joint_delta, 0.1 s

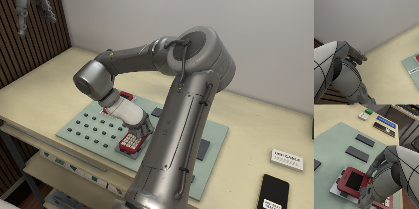R joints 115 33 -106 94 -75 100 -2, 536 -76 45, 20 -3 -98, -17 -99 0, 16, tips 16 28 123, 17 74 125, 7 47 80, -11 44 71. L joints 87 68 -34 113 83 -108 60, 595 263 323, 0 0 -100, -100 0 0, 104, tips 9 10 133, 25 -112 135, 7 -113 135, -11 -113 131. Torso joints 554. Camera 25 -299 628, 73 23 -65, 32 -95 2

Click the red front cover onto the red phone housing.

R508500494499506497496501t500500499i500499499m500500500r501499500 L497501500503499502501500 T502
